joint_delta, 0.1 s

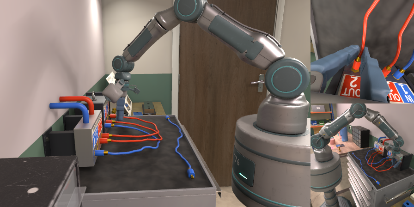R joints 36 49 82 7 46 -36, 581 -367 1005, 10 3 -99, 7 100 4, 10. Torso joints 305. Camera 567 707 1336, -14 -96 -24, -99 14 0

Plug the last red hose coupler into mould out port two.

R497504485498512506497
